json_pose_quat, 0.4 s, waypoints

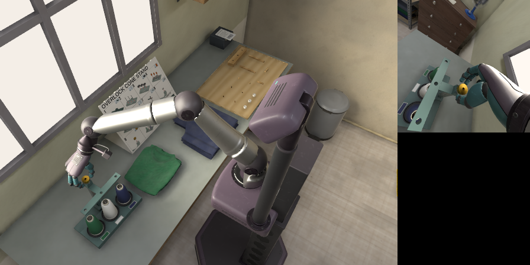R 567 391 265, 1 -3 -100, 15 99 -3, 34, tips 15 22 124, 24 71 125, 6 72 125, -10 41 65, -21 39 59. Base. Camera -122 676 1363, 32 -52 -79, -84 -54 1
{"arm": {"position": [0.567, 0.391, 0.265], "rotation": [0.005, 0.076, 0.997, -0.015], "gripper": 0.034, "thumb": [0.015, 0.022, 0.124], "index": [0.024, 0.071, 0.125], "middle": [0.006, 0.072, 0.125], "ring": [-0.010, 0.041, 0.065], "little": [-0.021, 0.039, 0.059]}, "base": [0.000, 0.000, 0.000]}

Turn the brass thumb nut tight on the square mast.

{"arm": {"position": [0.568, 0.389, 0.265], "rotation": [0.000, -0.271, 0.962, -0.009], "middle": [0.006, 0.071, 0.125], "ring": [-0.010, 0.040, 0.066], "little": [-0.021, 0.039, 0.060]}}
